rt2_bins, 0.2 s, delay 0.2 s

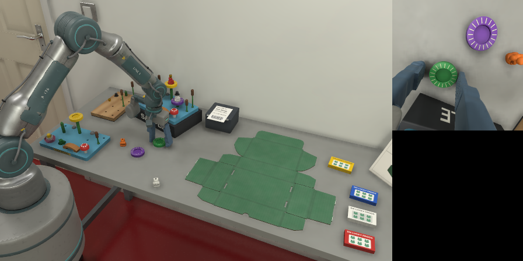R 549 -164 17, 0 10 -99, -2 99 10, 66. Base. Camera -438 -874 901, 73 37 -57, 45 -89 -1

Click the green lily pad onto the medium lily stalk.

0 128 128 128 128 128 128 69 128 128 128
